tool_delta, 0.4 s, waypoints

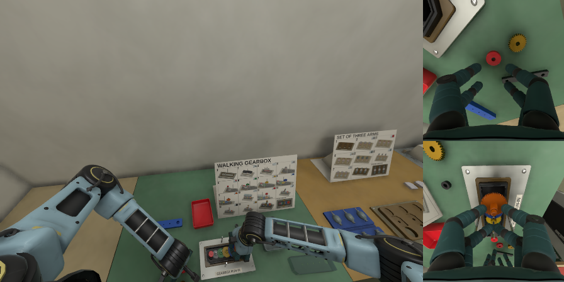R 99 706 149, -17 99 -3, 13 -1 -99, 23, tips 18 -19 131, 19 20 132, -19 6 127, -19 -7 128. L -131 734 105, -12 99 8, -54 0 -84, 39, tips 18 27 131, 19 -28 131, -19 -28 131, -19 28 131. Base. Camera 780, 0 66 76, 100 0 0

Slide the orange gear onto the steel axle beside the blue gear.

R502499511500500500485t500511496i500484494m500497498r500504498 L500500500500500500499i500500500m500500500r500500500 B500500500
